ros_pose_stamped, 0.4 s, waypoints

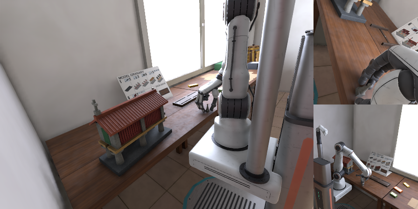R 267 -218 823, 2 5 -100, 77 64 5, 30, tips 21 40 177, 34 92 178, 9 92 178, -14 57 94, -31 56 84. Base. Camera -101 636 1255, 64 -67 -38, -75 -64 -13
pose: {position: {x: 0.2670, y: -0.2181, z: 0.8227}, orientation: {x: -0.426, y: -0.905, z: -0.026, w: 0.001}}
gripper: {position: 0.0304}
thumb: {thumb_x: 0.0207, thumb_y: 0.0404, thumb_z: 0.1766}
index: {index_x: 0.0336, index_y: 0.0920, index_z: 0.1785}
middle: {middle_x: 0.0089, middle_y: 0.0923, middle_z: 0.1777}
ring: {ring_x: -0.0145, ring_y: 0.0566, ring_z: 0.0937}
little: {little_x: -0.0306, little_y: 0.0555, little_z: 0.0844}
base: {forward: 0.0000, left: 0.0000, turn_left: 0.000}

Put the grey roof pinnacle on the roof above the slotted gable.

pose: {position: {x: 0.2670, y: -0.2183, z: 0.8226}, orientation: {x: -0.426, y: -0.905, z: -0.026, w: 0.000}}
gripper: {position: 0.0193}
thumb: {thumb_x: 0.0218, thumb_y: 0.0455, thumb_z: 0.1766}
index: {index_x: 0.0336, index_y: 0.0850, index_z: 0.1775}
middle: {middle_x: 0.0089, middle_y: 0.0874, middle_z: 0.1777}
ring: {ring_x: -0.0146, ring_y: 0.0568, ring_z: 0.0938}
little: {little_x: -0.0303, little_y: 0.0556, little_z: 0.0838}
base: {forward: -0.0001, left: 0.0001, turn_left: 0.000}
